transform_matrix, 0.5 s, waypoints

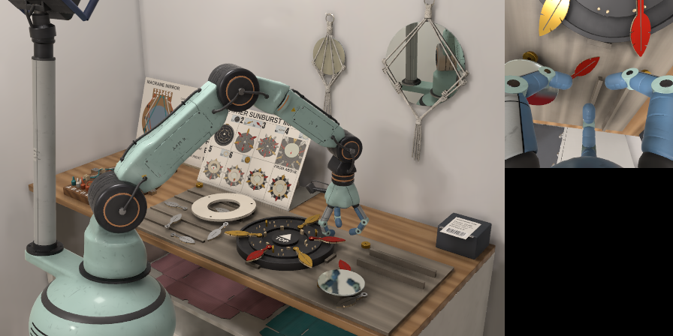R 487 -285 118, 0 0 -100, 96 -29 0, 45, tips 0 -31 133, 26 15 133, -27 16 133. Base. Camera -856 -1093 950, 71 59 -38, 63 -77 -2
matrix: 0.292 0.956 -0.002 0.487 0.956 -0.292 -0.003 -0.285 -0.004 -0.001 -1.000 0.118; gripper: 0.045; thumb: 0.000 -0.031 0.133; index: 0.026 0.015 0.133; middle: -0.027 0.016 0.133
base: 0.000 0.000 0.000

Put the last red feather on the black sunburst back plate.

matrix: 0.726 0.688 -0.005 0.481 0.688 -0.726 0.002 -0.309 -0.003 -0.005 -1.000 0.093; index: 0.026 0.016 0.133; middle: -0.026 0.016 0.134
